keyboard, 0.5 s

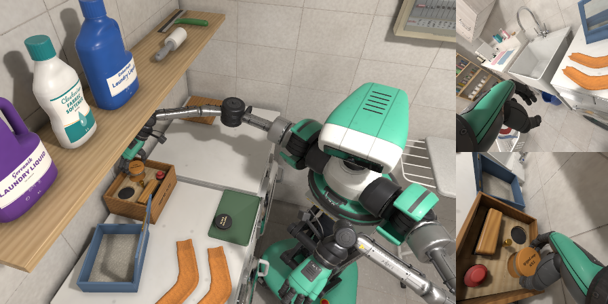R -378 913 846, -9 99 8, -68 0 -73, 59, tips 15 7 124, 24 82 125, 6 81 125, -10 42 56, -22 42 51. L 168 821 313, -8 100 -6, 77 10 63, 29, tips 15 -25 125, 23 -69 125, 6 -69 125, -10 -40 67, -21 -39 59. Base. Camera 1043, 0 70 71, 100 0 0

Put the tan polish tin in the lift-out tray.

R> a1 f4 w1 x15 L> x1
